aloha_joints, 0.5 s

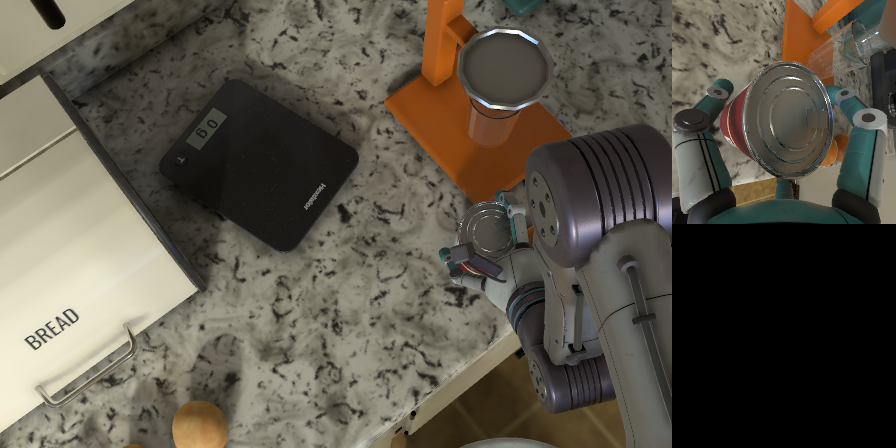R joints 25 75 137 -86 75, 412 -161 71, 74 -34 -58, -27 -94 21, 89, tips 0 -59 123, 41 24 123, -40 23 123. Torso joints 824. Camera 260 127 918, 30 -17 -94, -60 -80 -5
[0.431, 1.305, 2.393, -1.508, 1.310, 0.74, 0.000, -0.059, 0.123, 0.041, 0.024, 0.123, -0.040, 0.023, 0.123, 0.824]

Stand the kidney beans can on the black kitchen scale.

[0.431, 1.305, 2.394, -1.507, 1.310, 0.26, 0.000, -0.028, 0.122, 0.009, 0.005, 0.115, -0.009, 0.006, 0.115, 0.824]
